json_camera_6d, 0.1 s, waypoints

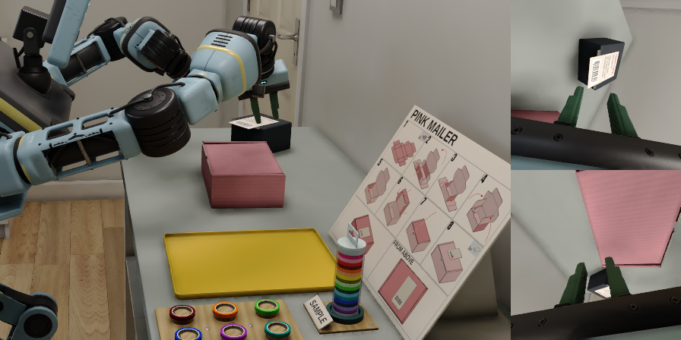R 24 -121 1629, 13 71 69, -97 24 -7, 28. L -95 -176 1851, 60 49 63, 56 -82 10, 36. Base. Camera 599, 5 -94 -33
{"right": {"position": [0.024, -0.121, 1.629], "rotation": [0.218, 0.657, -0.722, -0.967, 0.244, -0.070], "gripper": 0.028}, "left": {"position": [-0.095, -0.176, 1.851], "rotation": [-0.569, -0.291, 0.769, 0.561, -0.821, 0.105], "gripper": 0.036}, "base": [0.000, 0.000, 0.000]}

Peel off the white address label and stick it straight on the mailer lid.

{"right": {"position": [0.025, -0.120, 1.629], "rotation": [0.213, 0.659, -0.722, -0.970, 0.232, -0.074], "gripper": 0.028}, "left": {"position": [-0.090, -0.155, 1.863], "rotation": [-0.568, -0.293, 0.769, 0.400, -0.915, -0.052], "gripper": 0.036}, "base": [0.000, 0.000, 0.000]}
